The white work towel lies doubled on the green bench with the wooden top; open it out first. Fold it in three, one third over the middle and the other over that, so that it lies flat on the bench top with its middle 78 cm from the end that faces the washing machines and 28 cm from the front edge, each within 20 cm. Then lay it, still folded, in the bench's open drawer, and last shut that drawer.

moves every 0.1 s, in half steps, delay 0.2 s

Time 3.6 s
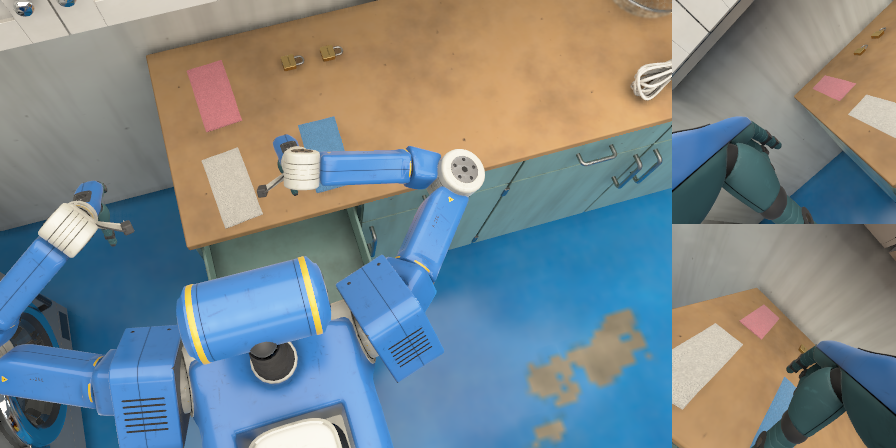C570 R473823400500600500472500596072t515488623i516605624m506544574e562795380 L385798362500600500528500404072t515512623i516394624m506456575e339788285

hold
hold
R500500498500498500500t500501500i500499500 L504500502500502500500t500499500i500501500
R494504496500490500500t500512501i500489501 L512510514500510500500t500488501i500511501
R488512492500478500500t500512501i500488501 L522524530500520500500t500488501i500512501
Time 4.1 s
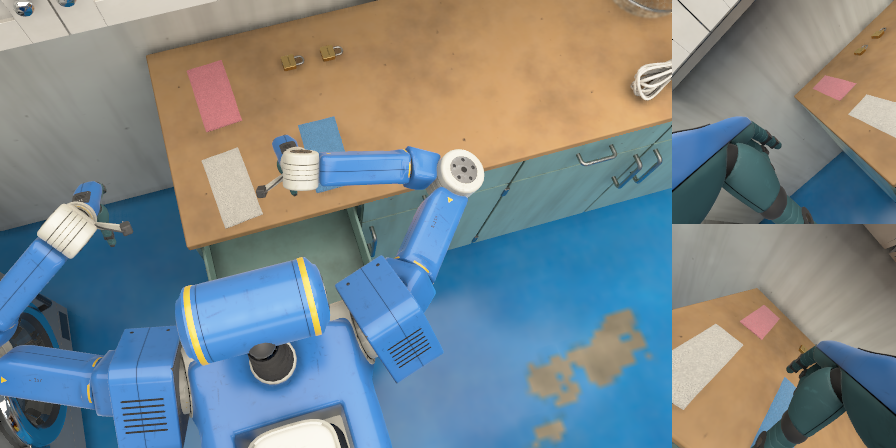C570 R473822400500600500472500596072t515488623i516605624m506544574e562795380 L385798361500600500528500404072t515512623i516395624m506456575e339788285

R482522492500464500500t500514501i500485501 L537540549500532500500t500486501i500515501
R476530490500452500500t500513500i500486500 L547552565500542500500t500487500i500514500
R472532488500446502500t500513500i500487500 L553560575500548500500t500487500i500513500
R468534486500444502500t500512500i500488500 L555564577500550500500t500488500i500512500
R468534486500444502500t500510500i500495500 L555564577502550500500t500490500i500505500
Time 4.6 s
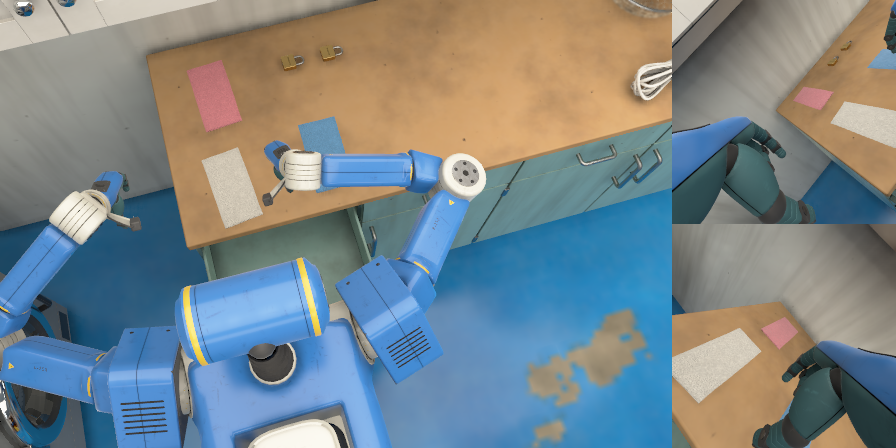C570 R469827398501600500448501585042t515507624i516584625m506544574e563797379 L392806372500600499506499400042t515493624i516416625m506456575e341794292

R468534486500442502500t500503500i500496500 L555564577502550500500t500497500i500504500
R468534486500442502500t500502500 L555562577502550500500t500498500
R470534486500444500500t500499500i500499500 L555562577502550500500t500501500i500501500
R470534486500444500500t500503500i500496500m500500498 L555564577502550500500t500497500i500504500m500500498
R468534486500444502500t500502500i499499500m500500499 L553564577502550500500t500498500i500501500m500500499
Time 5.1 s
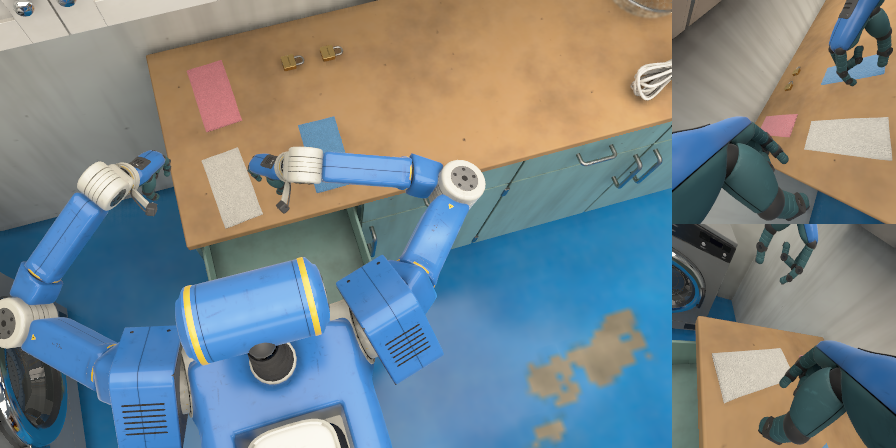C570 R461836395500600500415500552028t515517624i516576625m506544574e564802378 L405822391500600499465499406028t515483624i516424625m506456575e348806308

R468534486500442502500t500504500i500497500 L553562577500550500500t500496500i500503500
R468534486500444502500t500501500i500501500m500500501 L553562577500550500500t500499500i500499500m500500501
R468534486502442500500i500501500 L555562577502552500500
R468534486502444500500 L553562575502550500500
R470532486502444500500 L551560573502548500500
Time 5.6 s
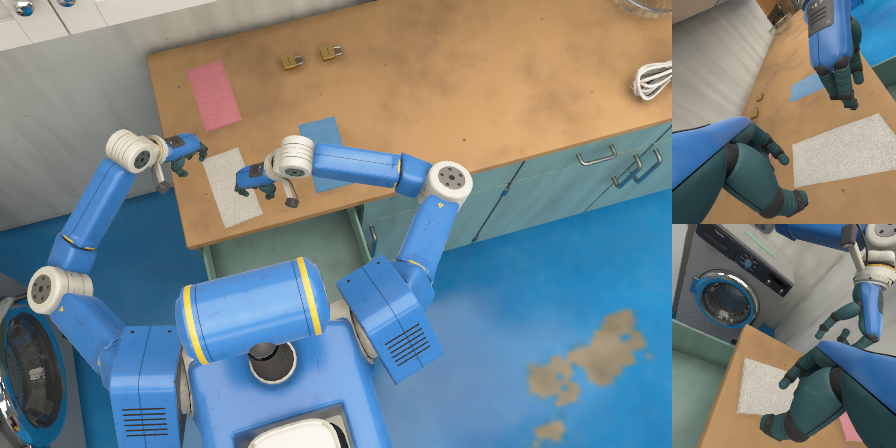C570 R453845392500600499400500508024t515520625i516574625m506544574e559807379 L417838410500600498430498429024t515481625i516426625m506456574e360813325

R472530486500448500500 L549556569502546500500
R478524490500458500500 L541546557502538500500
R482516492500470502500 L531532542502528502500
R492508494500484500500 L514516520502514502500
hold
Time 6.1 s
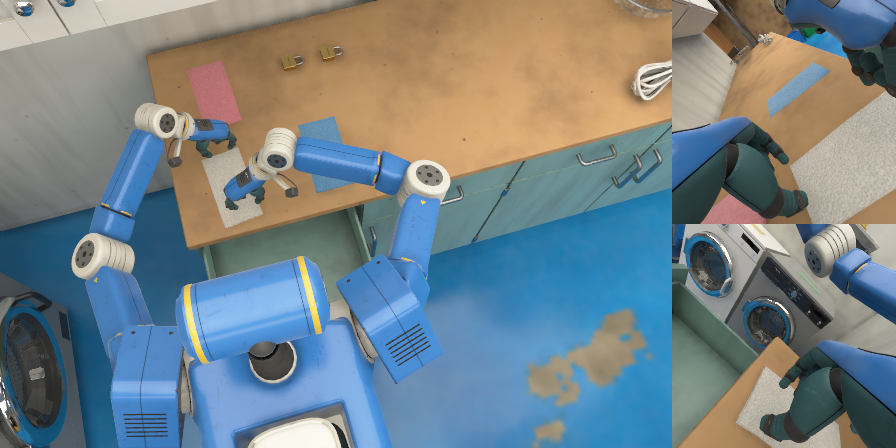C570 R446853390500600500405500468025t515519625i515575625m506544574e548812382 L429852427500600499409499459025t515481625i516425625m506456574e380814342

R500496496502498500500 L498498498
hold
L500498498500500500500
hold
hold
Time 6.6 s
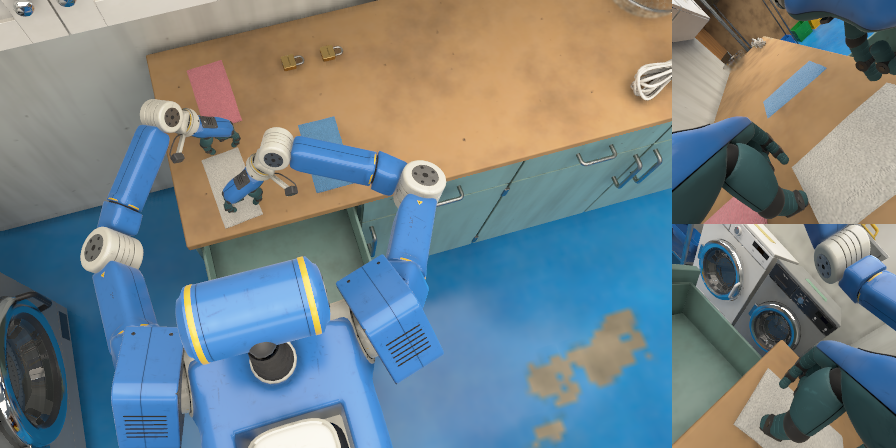C570 R445853389499600500407499463025t515519625i515575625m506544574e546813382 L430854429499600500407499463025t515481625i516425625m506456574e384813345

R500498498
R500496496 L498494494
hold
L498494496
hold
hold
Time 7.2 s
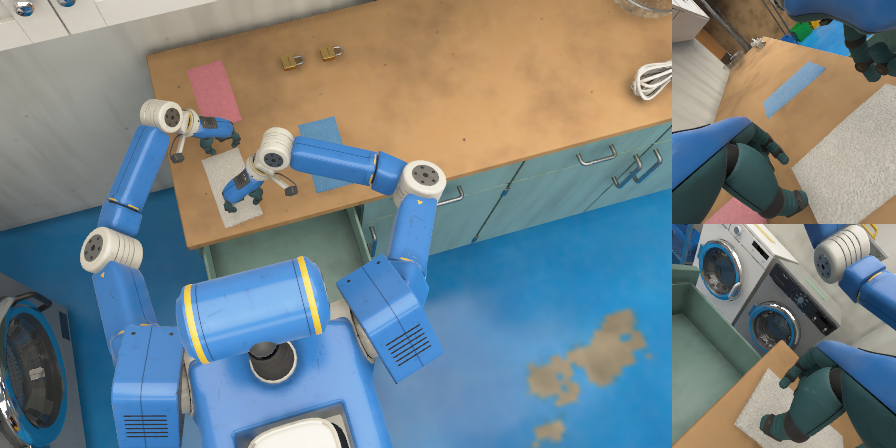C570 R445853389499600500407499463025t515519625i515575625m506544574e546813382 L430853428499600499407499463025t515481625i516425625m506456574e384813344

R502516492 L504516490
R506532486 L504532486
R506540484 L504540484
R504532490 L502532490
R502528494 L502528492
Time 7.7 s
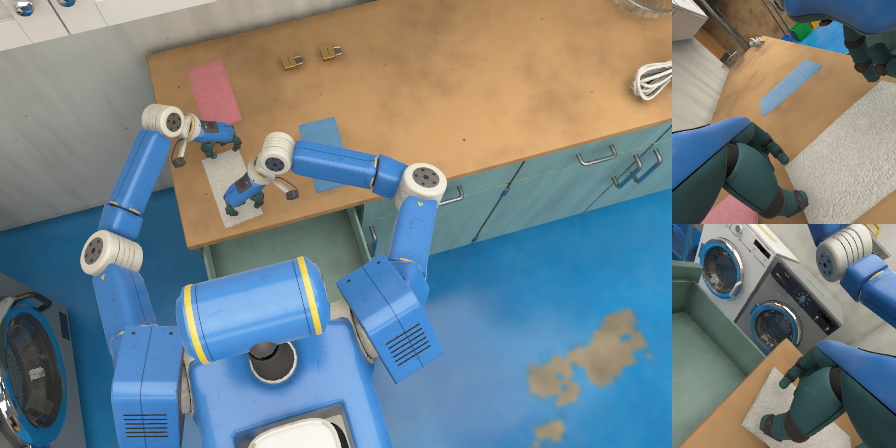C570 R446857388499600500407499463025t515519625i515575625m506544574e547814381 L430857427499600499407499463025t515481624i516425625m506456574e384815343

R500524496 L502522496
R500518498 L500518496
Li499499501
hold
hold
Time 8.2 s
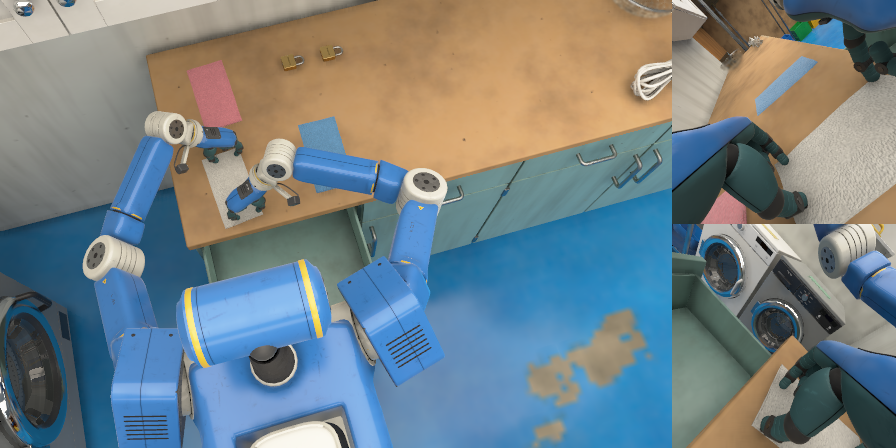C570 R446861387499600501407500463025t514518624i515574625m506544574e547817380 L431861426499600501407500463025t514482624i515426625m506456574e384818342

Ri500501500 Li500498500
R502514500e500500500 L498514498t502499500i500497500
R502506498i500502501 L498506496
R502502498t502501500 L498500496
hold
Lt502500500i501497501
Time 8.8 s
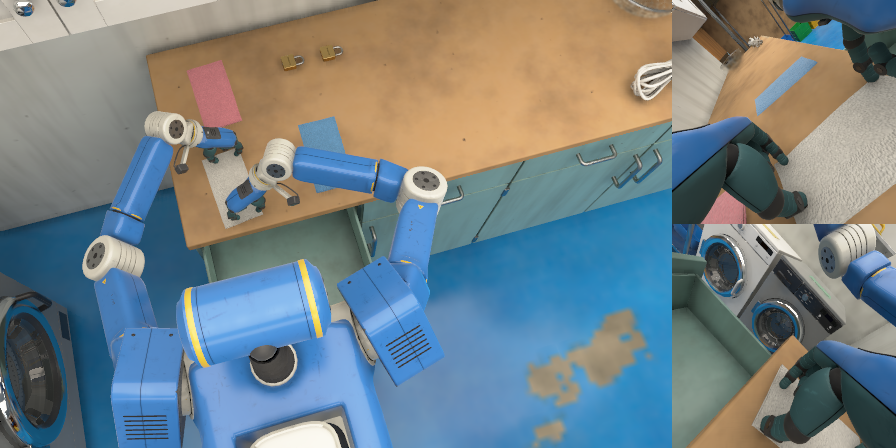C570 R446861387500600501407500463025t514519624i515574625m506544574e547816380 L431861426499600500407499463025t514481624i515426625m506456574e384818342

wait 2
R500502498
Rt501505500i500494500 Lt499495500i500505500
Rt500505500 Li500506500
R498502496 L498502496i500507500
Rt499504500i500496499 L494502496t500499500i500504499
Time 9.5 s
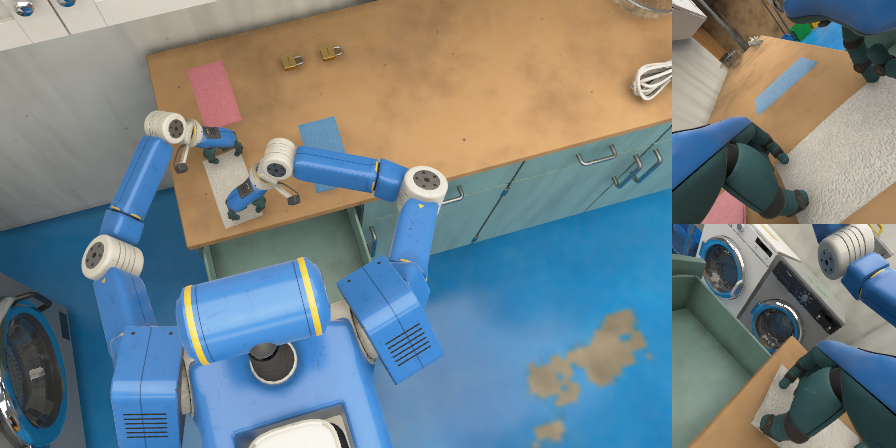C570 R446861387499600500407499463024t515520624i515574626m506544574e548816380 L431860426499600500407499463024t516480624i515425626m506456574e383818342

R496502496t500503500i501494499m500500499 Lt500495499i500507498m500500498
Rt500506499i501491498m500500497 L494502496t500493499i500508498m500500497
R496502496 L494500496m500500497
R496502496t500506499m500500497 L494500496m500500497
R494500496i500497500m500500497 L494500496i501504500m500500497
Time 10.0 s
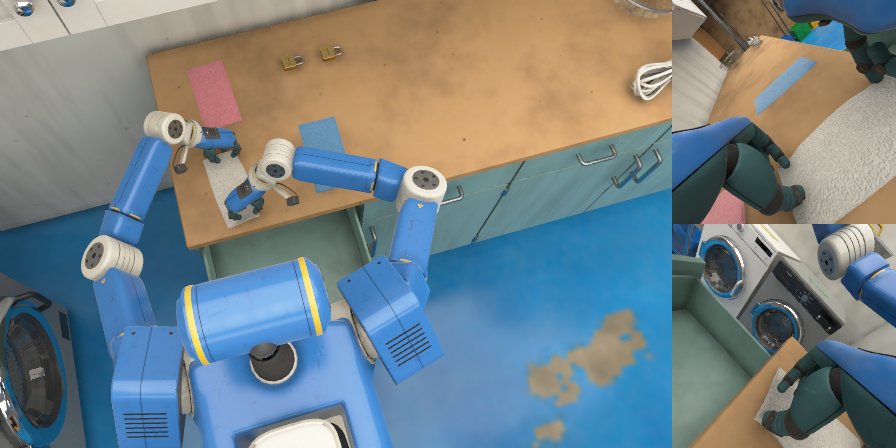C570 R446861387499600500407499463015t515524624i516566625m506544573e547816380 L430861425499600500407499463014t515473624i515433625m506456572e383818342

Rm500500497 Lt500498500m500500497
Ri500499500m500500497 Li500502500m500500497
Rt501501500 Lt500499500
Ri499501500 Li500501500m500499500
Rt500500501i499501501m500500502 Lt499500500m500500502
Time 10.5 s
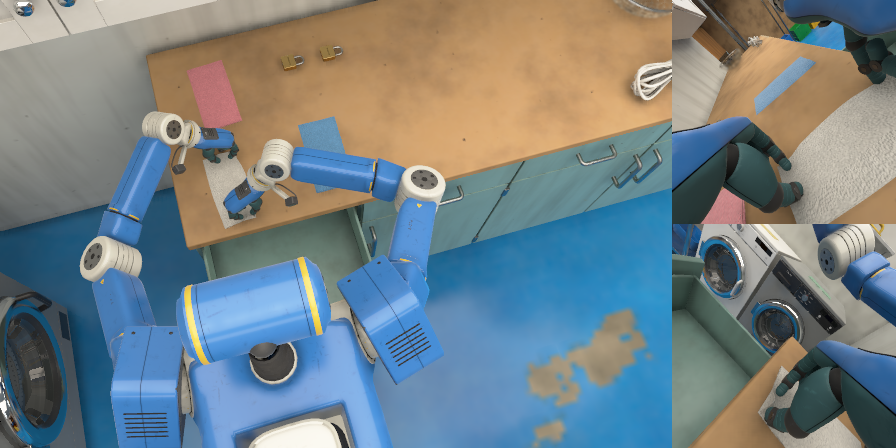C570 R445861386499600500407500463008t515529624i516561624m506544567e546816381 L429861425499600500407499463009t515470624i516436625m506456567e382818341

Rt500499501i499502501m500500503 Lt500501500m500500503
R498500498t500503500i500497500 L498500498t500497499i500504499
R498500498t501506499i501494499m500500499 L496498496t500495499i500505499m500500499
R496498498i501494499m500500497 Lm500500497
R494496496t501506499i501495499 L494496496
Rt500505499m500501498 L496494498i500503500m500499498
R496496496t500505499i500496499m500501498 L496494498t500498500m500499498
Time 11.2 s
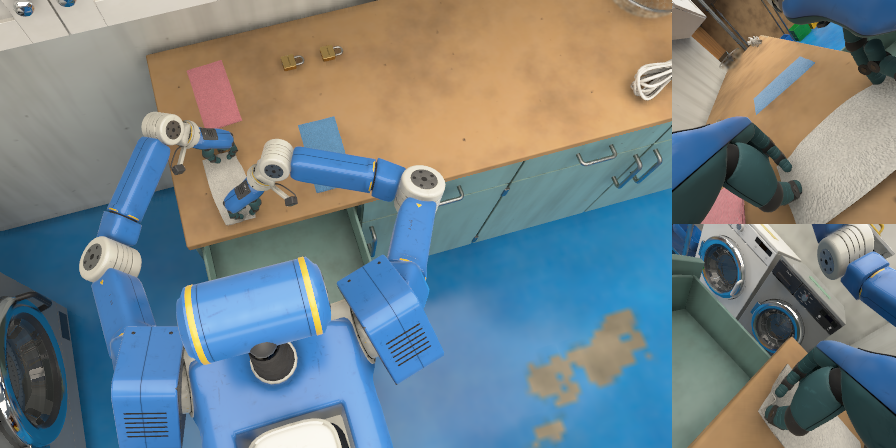C570 R445861386499600500407500463005t515531624i516559625m506543568e546816381 L429861425499600499407499463005t515468623i516439624m507456568e382818341

R498496496i500496499 L498494496t500498500i500502500
R496494496 L496494496t500497500i500503500
R496496496t500503499m500500499 Li500503499
R496496496i500496499 L496496496t500499501i500501501m500501510
Li500501501
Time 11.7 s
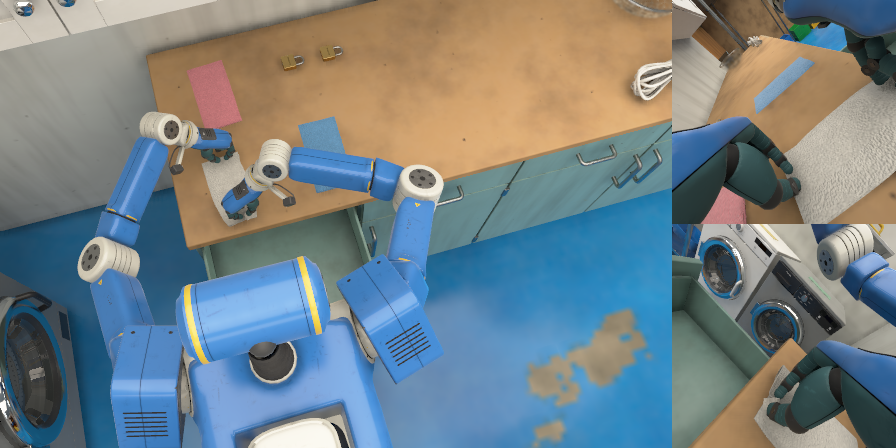C570 R444860386499600500407499463001t515534624i516557624m507544565e545816381 L428860424499600499407499463001t515464623i516442624m507455565e381818341

R498496498 L498498496t500499501
Rt501504499i501496499 Lt500497501i501504501
Lt500496500
R500498498 L500496498t500495500i501506499
Lt500495500i501508498
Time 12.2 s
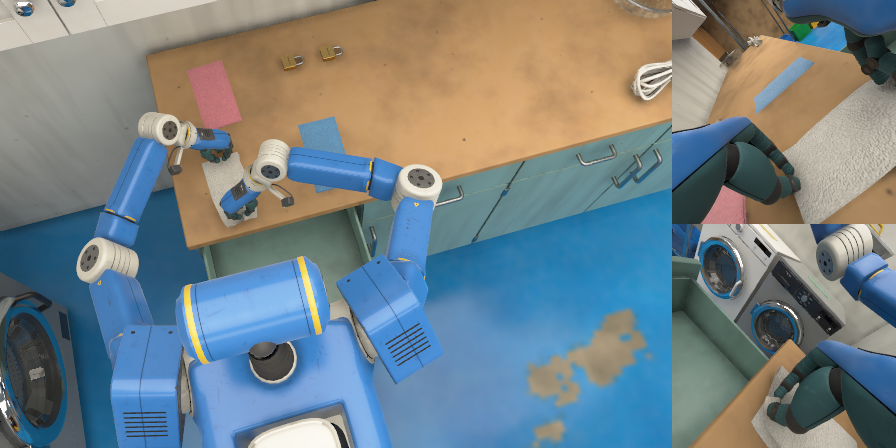C570 R443860386499600500407499463001t515534623i516556625m507544564e545816381 L427860424499600499407499463000t515463624i516444626m507456574e381818340

Lt500495500
Lt500494500
R498496496 Lt500494499i500502499
Lt500495498i500504499m500500499
R496498496 Lt500498498i500502499
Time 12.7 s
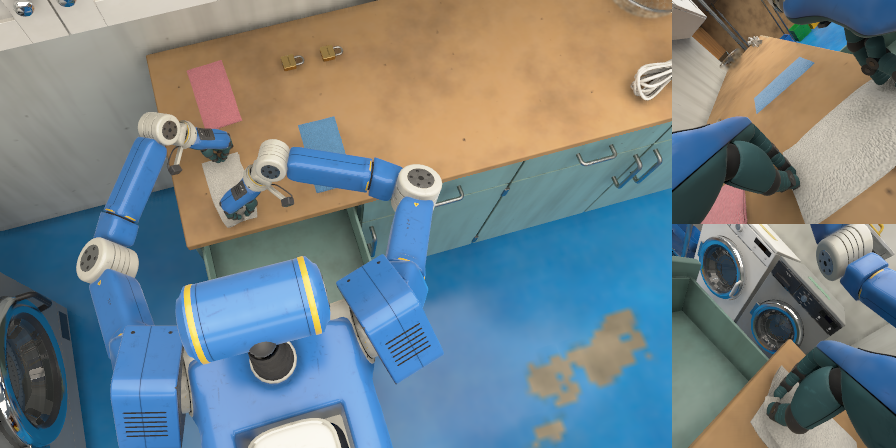C570 R443860386499600500407499463001t515534623i517556625m507544564e545816381 L427860424499600499407499463000t515459626i517448626m507456575e381818340

Lt501496498i501506498
R498498498 Lt501494498i501507498m500500498
Lt500494498i501506498m500500497
Lt500495498m500500497
Lt500496499i501504499m500500497
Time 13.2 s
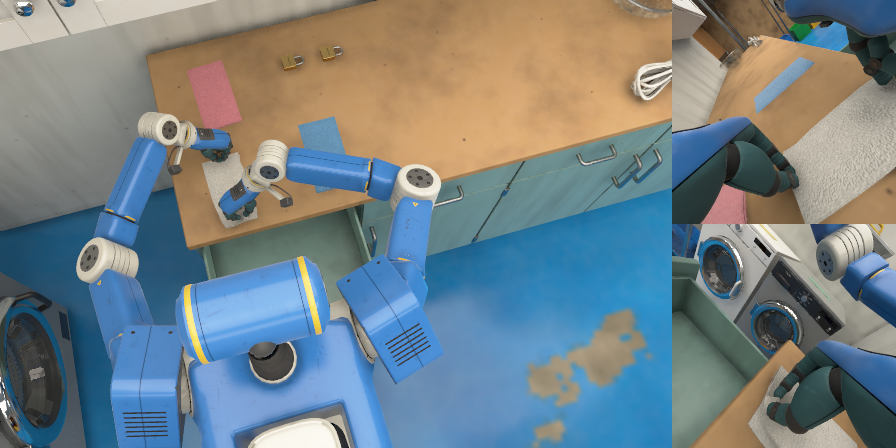C570 R442860385499600500407499463001t515534623i517556625m507544564e544816381 L427860424499600499407499463000t515458625i516447626m507456573e381818340

Lt500498499i500499500m499500500
Lm500500502
Lt501496498i501502499
Lt500497499i501500500
Li500499500m500500501
Lt500497499m500500501
Lm500500501
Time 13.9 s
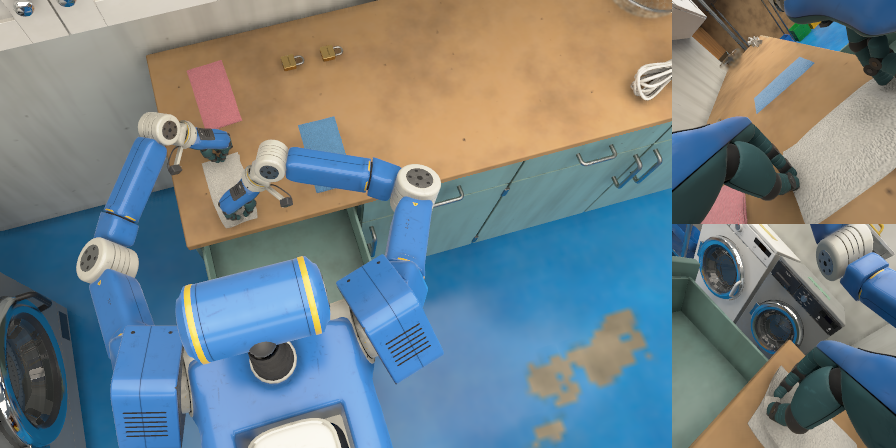C570 R442860385499600500407499463001t515534623i517556625m507544564e544816381 L427860424499600499407499463000t515461625i517450625m507456573e381818340

Li500498500m500500501
hold
Li500499500
hold
hold
hold
Li500498500
hold
hold
hold
hold
hold
hold
hold
hold
hold
hold
Lt500497499
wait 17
L502494496500502500500
L506490494500504500500t500502500i499492502
L508486494500506500500t500514500i498481502
L508486494500508500500t500522500i498475502m500500501
L506488494t500519499i499480499
L506492494t500510499
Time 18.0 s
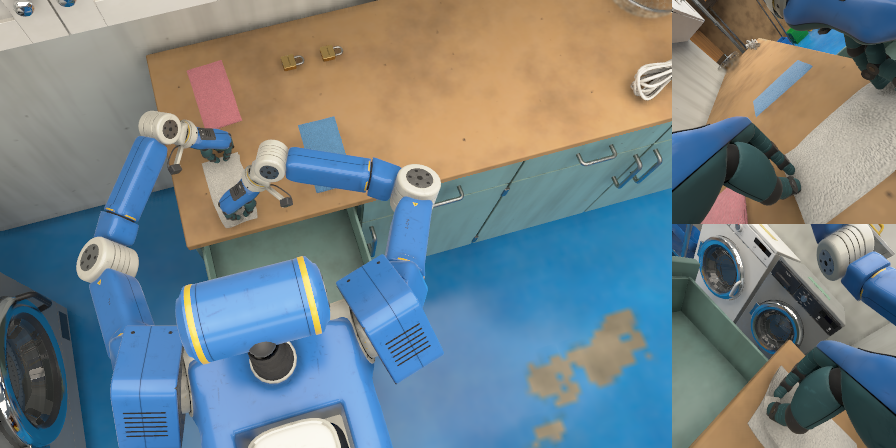C570 R442860385499600500407499463001t515534623i517556625m507544564e544816381 L428859423499600499406499466006t515469625i516439627m507456574e381818341

L506496492
L506498492i499499499
L506500494
L506502496t501499500i500501499
L506506496i500501500
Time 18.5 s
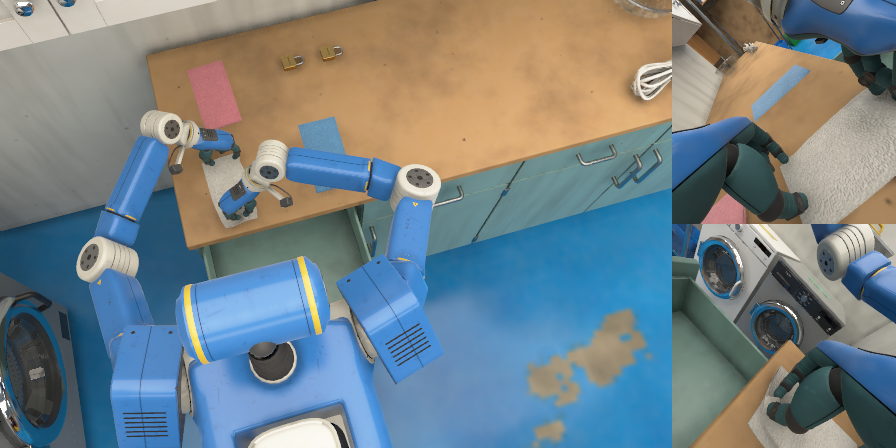C570 R442860385499600500407499463001t515534623i517556625m507544564e544816381 L430858422499600499406499467028t514483624i515424626m507456574e381817341

L504508496
L502512496i500501500
L500514496
hold
hold
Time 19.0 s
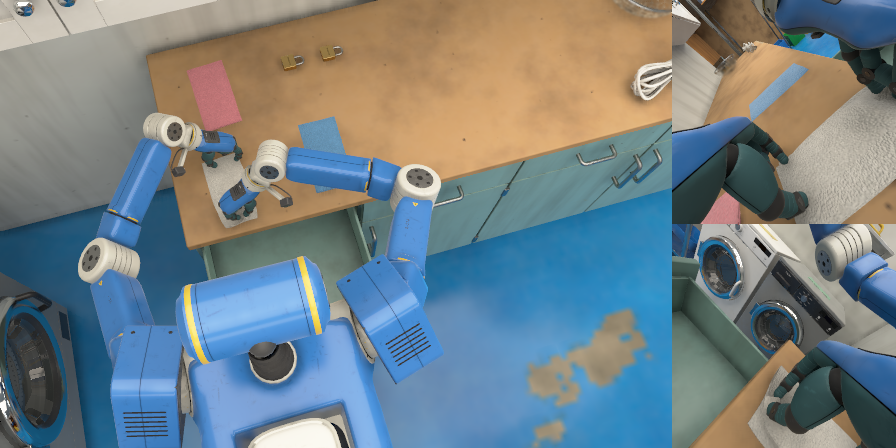C570 R442860385499600500407499463001t515534623i517556625m507544564e544816381 L430860422499600499406499467026t515482624i515425625m507456574e381819340

L500504498500500502500t500497500i500502500
Lt500493499i501506499m500500497
L498504496t500492499i501508499
L494504496m500500497
L492504496t500496500i500505500m500500497
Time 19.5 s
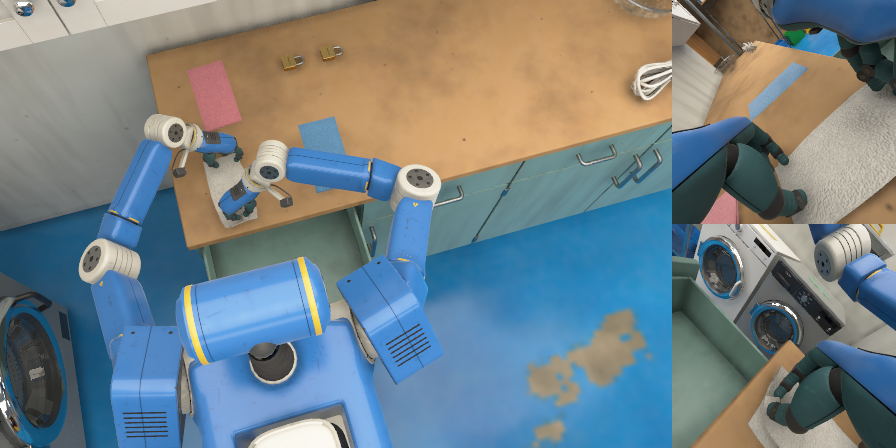C570 R442860385499600500407499463001t515534623i517556625m507544564e544816381 L431861422499600500405499467021t515478623i515428625m507456573e382819340

L492504496t500497500i500504500m500500497
L492504494t500497500i500504500m500500497
Lt500497500i500504500m500500497
L492504496t500497500i500504500m500500497
Lt500497500i500504500m500500497
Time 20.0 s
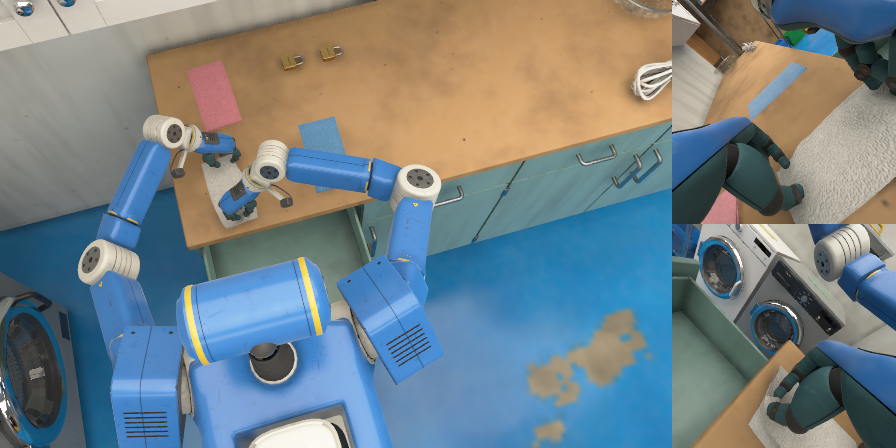C570 R442860385499600500407499463001t515534623i517556625m507544564e544816381 L430861422499600500405499467013t515472623i515433625m507456568e381819340

L494504496t500497500i501505499m500499498
Lt500497500
Lt500499500
Li500501500m500500501
Lt500501500m500501503
Lt500502501i500499501m500501504
Lm500501504
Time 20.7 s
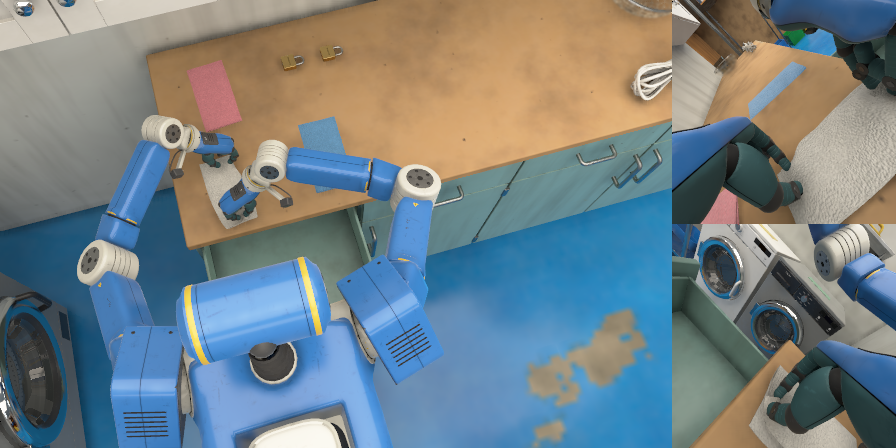C570 R442860385499600500407499463001t515534623i517556625m507544564e544816381 L429861422499600500406499467008t516469623i516437624m507455565e381819339

Rt500505499i500495498 Lt499500500i500501500m500500503
R498492500t501506499i501494498 L496504496t500495499i500505499m500500501
R498488500t501507499i501493498m500501499 L496504496500500498500t500493498i500508498m500499498
R498484500t501507498 Lm500500497
R498484500t501507498i501493498 L496504496t501494499i501506499m500500497
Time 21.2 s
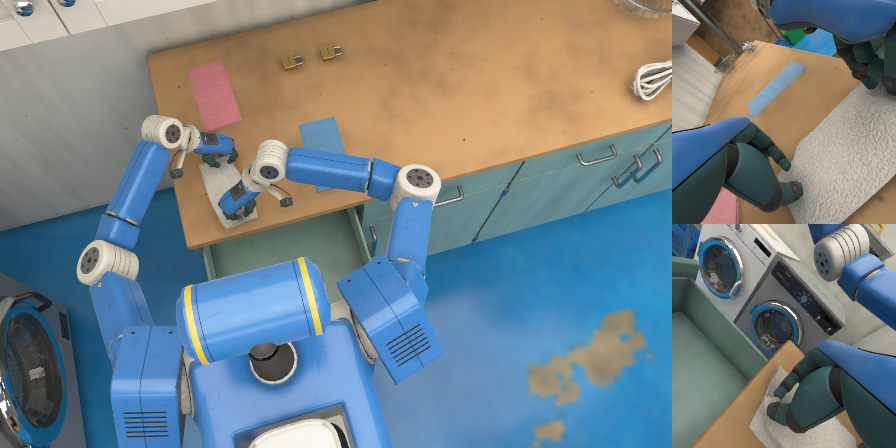C570 R442859385499600500407499463001t515534624i517556625m507544564e544816381 L429861421499600500406499467007t515469624i516438624m507457569e381819339

R498484502m500500499 Lm500500497
R500484502 Lm500500497
L498504498t501494499i501505499m500499498
L496504496m500499498
hold
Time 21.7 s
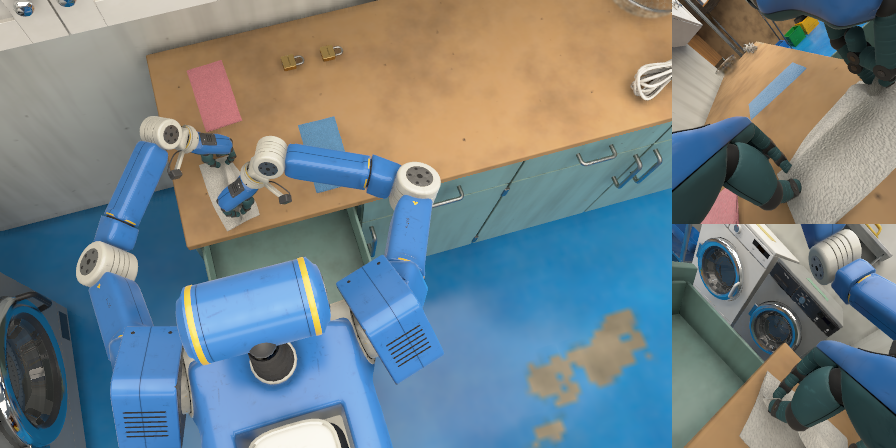C570 R442856386499600500407499463000t515538623i517553624m507545563e544814382 L429861421500600500406500467003t515467624i516441624m507456564e380820339

L496504496
Lt500497499i500502499
Lt500499500i499501500m500500501
Li499499500m500501503
Lt501500500m499501504
Lt500501500i500499500m499501504
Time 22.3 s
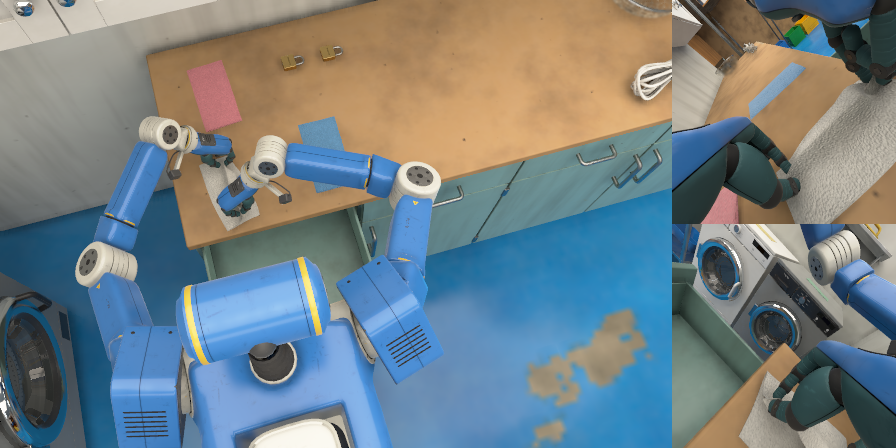C570 R442856386499600500407499463000t515538623i517553624m507545563e544814382 L428861421500600500406500467001t515465623i516442624m507455563e380820339

Li500500501m500500504
Lt500497500i500504500
Lt501494499i501506499m500499499
L496504498i501506498m500500497
Lt501493498i501507498m500500497
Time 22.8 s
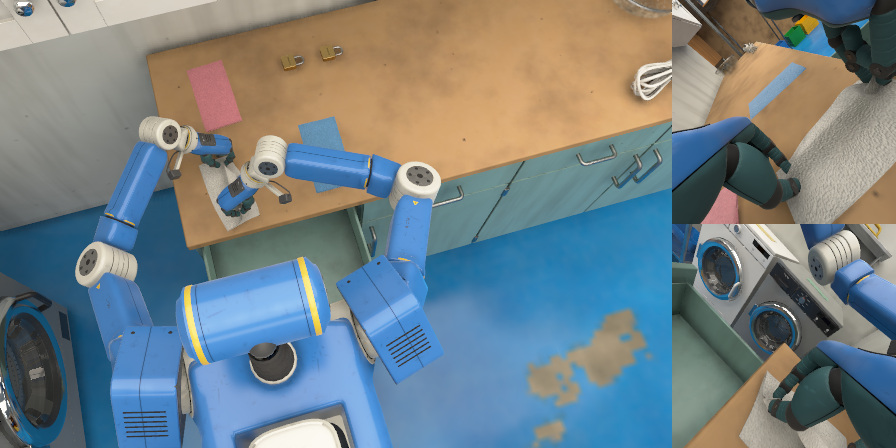C570 R442856386499600500407499463000t515538623i517553624m507545563e544814382 L428861421500600500406500467001t515465624i516442625m507456569e380820339

Lm500500497
L496502496m500500497
Lm500499498
L498500496m500499498
hold
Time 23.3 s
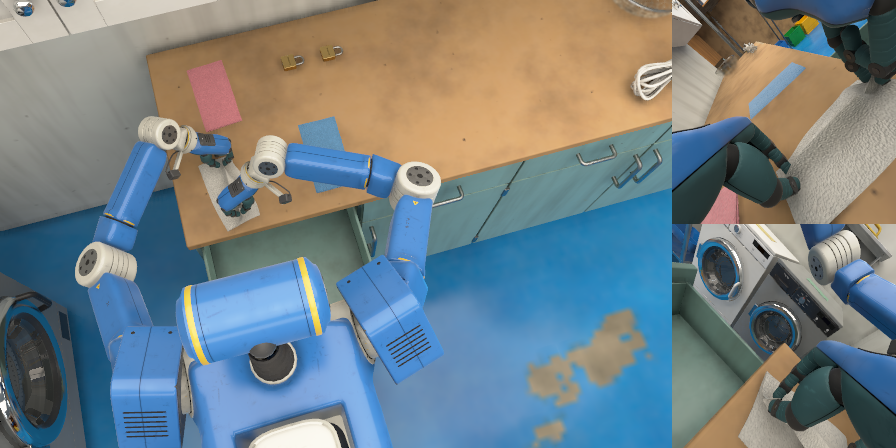C570 R442856386499600500407499463000t515538623i517553624m507545563e544814382 L428861421500600500406500467000t515464623i516445624m507456564e380820339

L498498498
L498496498
Lt501494499
L498494498
Li501505499
L498494498t501494498
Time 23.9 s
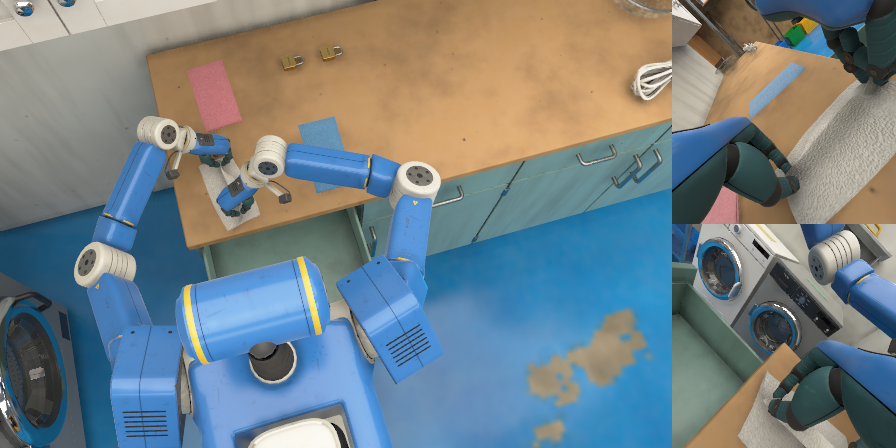C570 R442856386499600500407499463000t515538623i517553624m507545563e544814382 L427860421499600500406499467000t515462623i516446624m507455563e379820338

hold
Lt501493498i500506498
hold
Li501506498
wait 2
R494482496 L496480496
R488466494 L492462494
R484452492 L488446492
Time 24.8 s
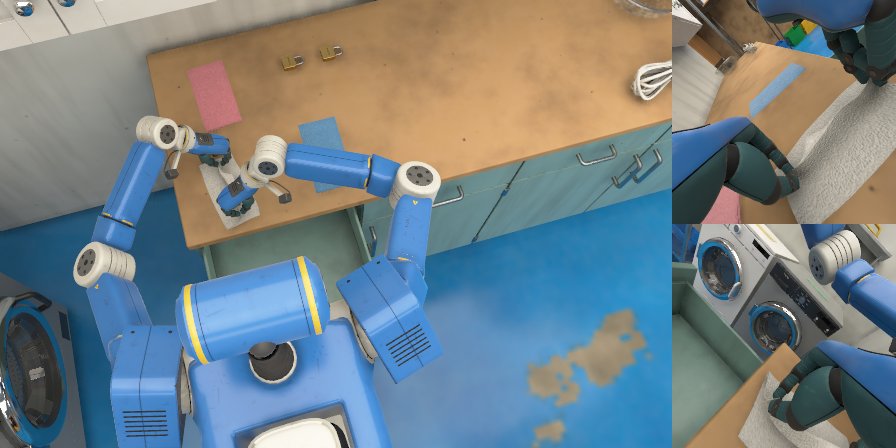C570 R442856386499600500407499463000t515538623i517553624m507545563e544814382 L427860421500600500406500467000t515462624i517446625m507455563e379819338

R482450492 L488444492
R482446496 L486444494
R480442500500502500500 L486442498
R478432504500506500500 L486430504500502500500
R474424506500508500500 L484420508500504500500
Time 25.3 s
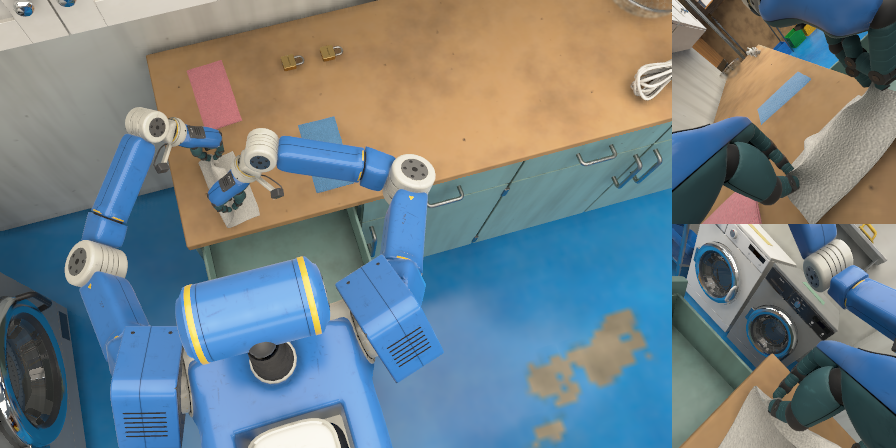C570 R438845385499600500407499463000t515538623i517553624m507545563e540810384 L424848420499600500406500467000t515462624i517446625m507455563e376815338

R470414510500508500500 L480410512500504500500
R470412510500506500500 L478404516500504500500
R470412510500506498500 L478402516500504500500
R472416510500508500500 L480404516500504500500
R476430508500506500500e470452508 L484420512500504500500
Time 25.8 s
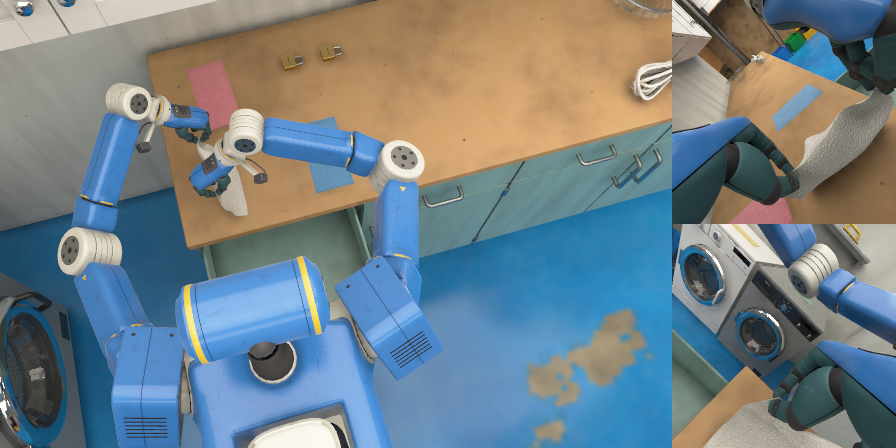C570 R431827388500600500405500468000t515538623i517553624m507545563e533801388 L419829423500600500405500470000t515462624i517446625m507455563e376805343

R484446506500504500500e480466504 L488438510
R492468502e486482502 L494464504
Re496496500
hold
hold
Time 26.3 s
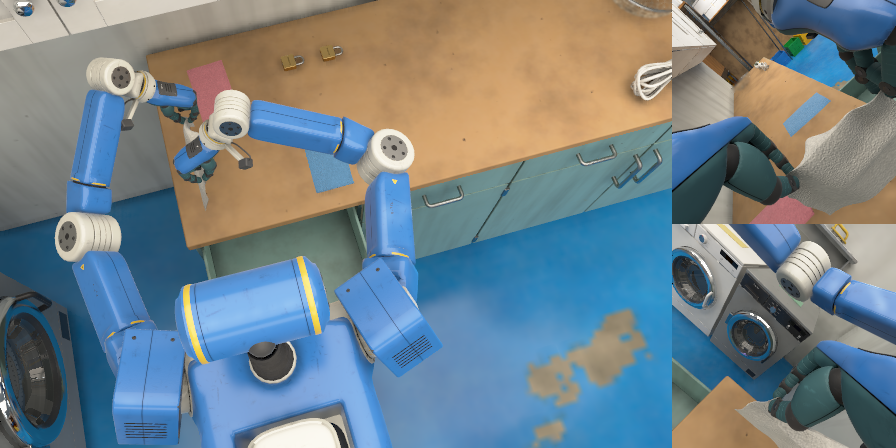C570 R427814390500600500404500472000t515538623i517553624m507545563e526791389 L416814426500600500404500472000t515462624i517446625m507455563e379793347

hold
hold
hold
L502498498
hold
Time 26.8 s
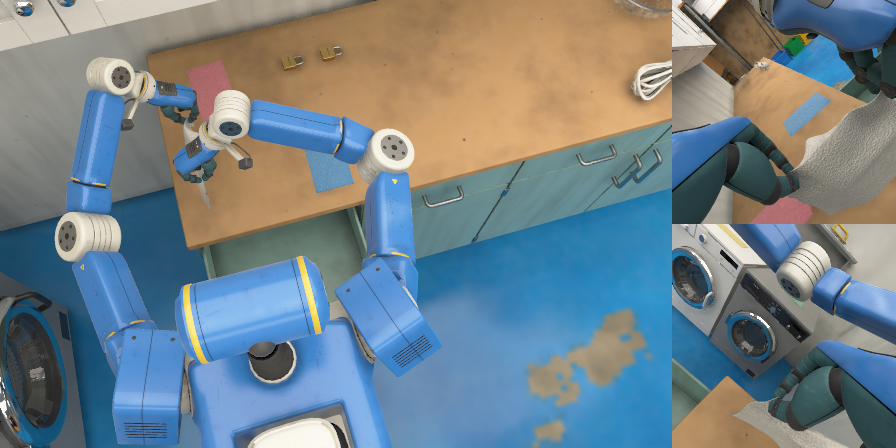C570 R427814390500600500404500472000t515538623i517553624m507545563e526791389 L416814426500600500404500472000t515462624i517446625m507455563e379793347

hold
L502496498
hold
hold
hold
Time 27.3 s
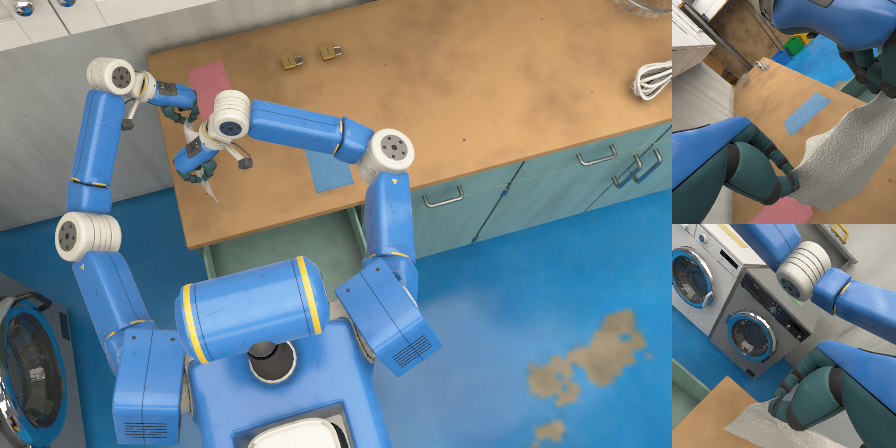C570 R427814390500600500404500472000t515538623i517553624m507545563e526791389 L416814426500600500404500472000t515462624i517446625m507455563e379793347

hold
hold
hold
hold
hold
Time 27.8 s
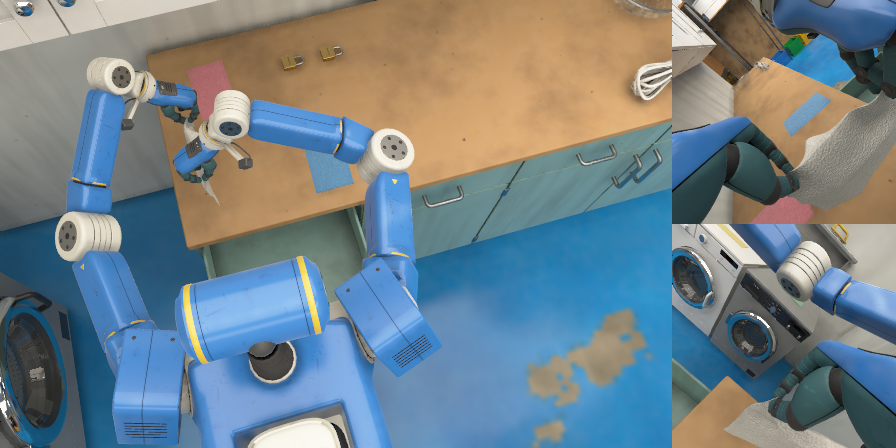C570 R427814390500600500404500472000t515538623i517553624m507545563e526791389 L416814426500600500404500472000t515462624i517446625m507455563e379793347

B500496500
B500490500
B500482500
B500474501
B500466501
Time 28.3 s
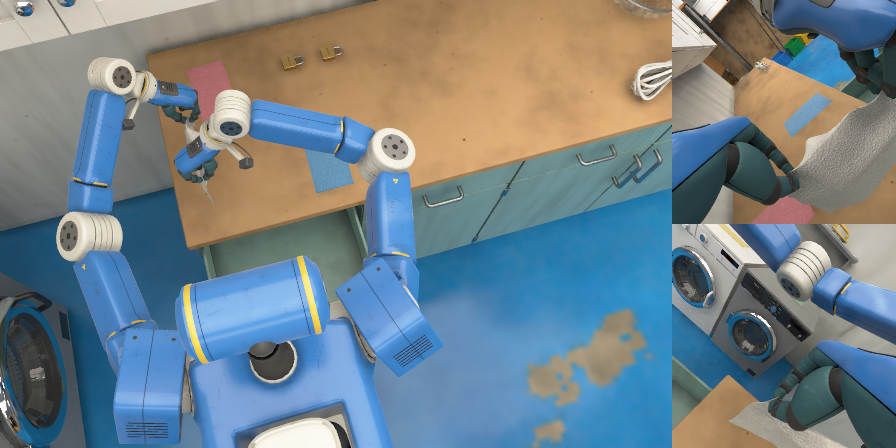C570 R428814390501600500404501472000t515538623i517553624m507545563e528791390 L417814426500600500404500472000t515462624i517446625m507455563e381793348

B500460501
B500454500
B501448500
B501443501
B500439501
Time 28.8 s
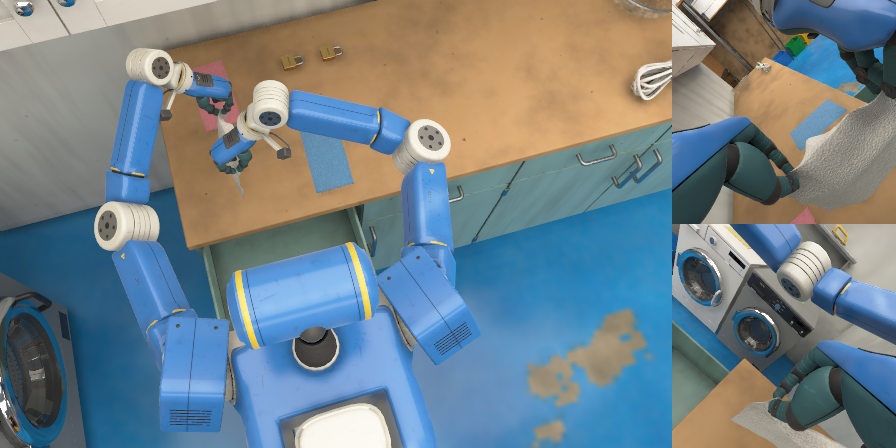C570 R448814396500600500404500471000t515538623i517553624m507545563e546791395 L437814432500600500404500472000t515462624i517446625m507455563e398793353

B500435501
B500431501
R504496498 B501428501
B500426501
B500425501
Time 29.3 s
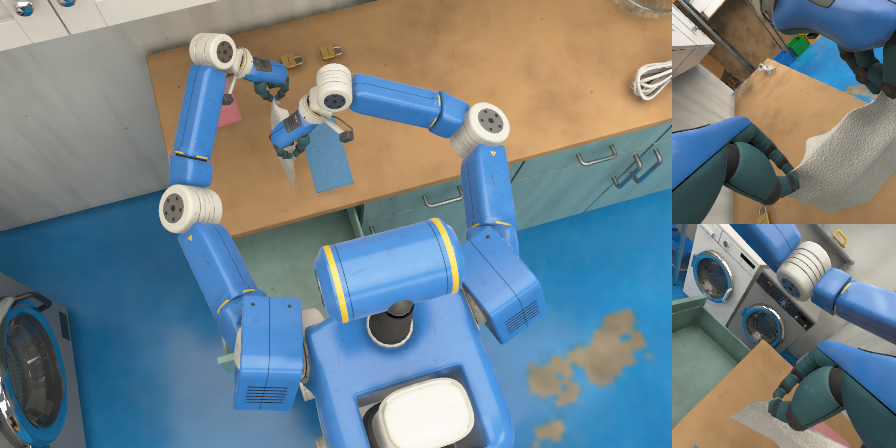C570 R480814405500600500404500471000t515538623i517553624m507545563e576791405 L469814442500600500404500471000t515462624i517446625m507455563e429793362

B500426501
B501427501
B501428501
B500430501
B500433501
